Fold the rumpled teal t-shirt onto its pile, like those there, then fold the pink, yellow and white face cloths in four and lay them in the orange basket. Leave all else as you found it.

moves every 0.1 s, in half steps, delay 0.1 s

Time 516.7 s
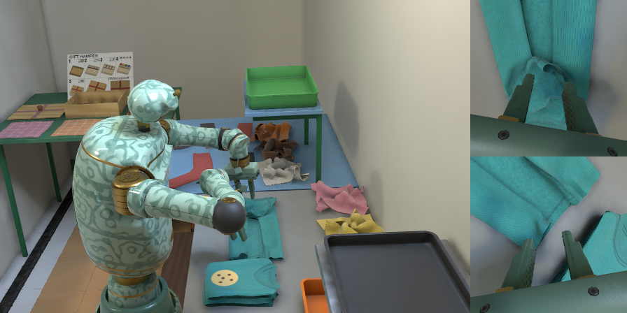C524 R488742625530595499574476437034e484679555 L496736686512599499406512533036e476705754

R492496498508516507500 L519494483503516504500e516482484
hold
hold
L499498502500500500500
hold
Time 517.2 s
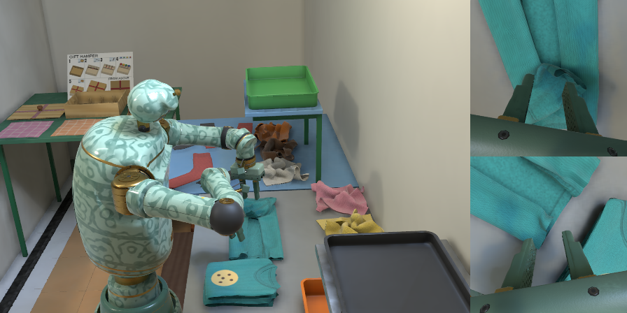C524 R486741625526597501568482429034e482679553 L499735683509600500410508542036e479702750

hold
hold
B497497500
B490490500
B482482500
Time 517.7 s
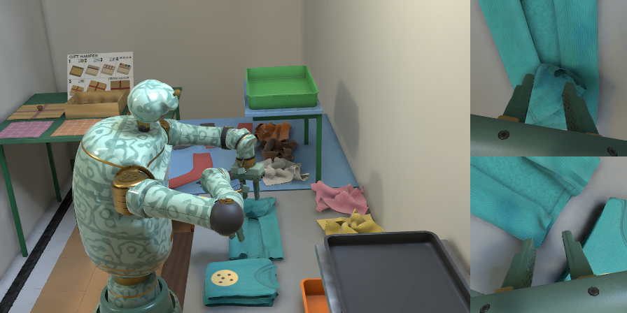C524 R486741624526597501569482430034e482679553 L499735683509600500410508542036e479702749

B476476500
B475475500
B480479500
B488488500
hold
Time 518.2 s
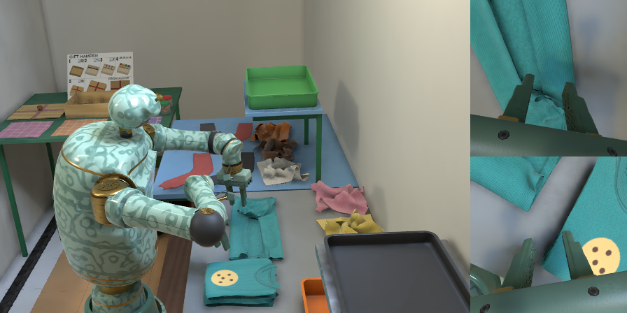C524 R474741612526596501569482429034e470679540 L487734670509600500410508542036e467702737

hold
hold
hold
R498498499
hold
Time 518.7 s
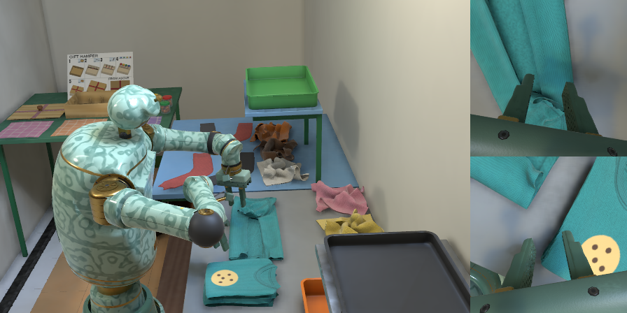C524 R474741612526597501569482429034e470679540 L487735671509600500410508542036e467702737

hold
hold
R502500505504510500500 L519500478501514503500
R505500512508522502500 L542500457503528504500
R508500514510526503500 L549502447504534505500e529494438
